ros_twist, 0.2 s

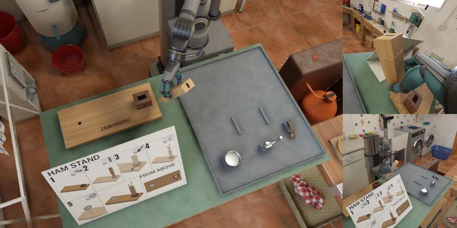R 475 -279 208, 43 4 -90, 44 -89 16, 40, tips 13 12 105, 17 64 105, 3 65 105. Base. Camera 895 -456 1087, -36 14 -92, 34 94 1

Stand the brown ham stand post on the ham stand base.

twist: {linear: {x: -0.084, y: -0.122, z: 0.038}, angular: {x: 0.30, y: -0.48, z: -0.44}}
gripper: {position: 0.025}
thumb: {thumb_x: 0.000, thumb_y: 0.000, thumb_z: 0.000}
index: {index_x: 0.000, index_y: 0.000, index_z: 0.000}
middle: {middle_x: 0.000, middle_y: 0.000, middle_z: 0.000}
cmd_vel: {linear: {x: 0.000, y: 0.000}, angular: {z: 0.00}}
